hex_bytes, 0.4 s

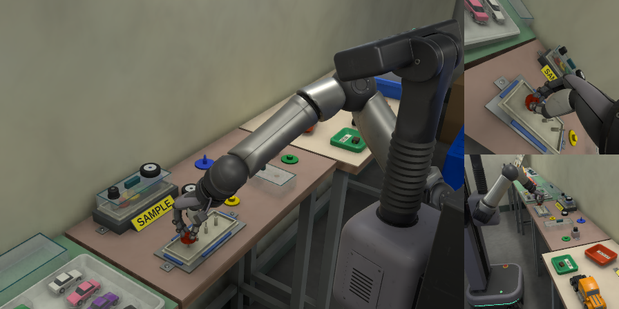R -84 664 845, 0 100 0, -81 0 59, 7, tips 14 28 104, 20 48 105, 6 48 105, -8 36 47. Base. Camera 712, 1 49 87, 100 -1 0

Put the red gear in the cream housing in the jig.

7FC80686D800800800FFF800800800800800800800800800800800800800800800
